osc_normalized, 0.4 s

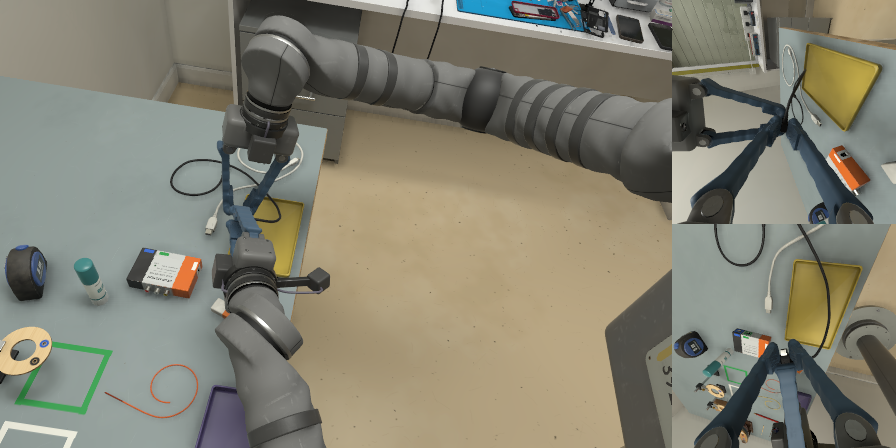R 588 -311 915, 19 21 -96, -91 -34 -25, 14. L 578 -281 913, 40 -86 -31, 12 38 -92, 9. Camera 400 174 1500, 4 -64 -77, -97 -20 11

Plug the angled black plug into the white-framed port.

[0.000, 0.000, 0.000, 0.000, 0.000, 0.000, 0.52, 0.000, 0.000, 0.000, 0.000, 0.000, 0.000, 0.99]
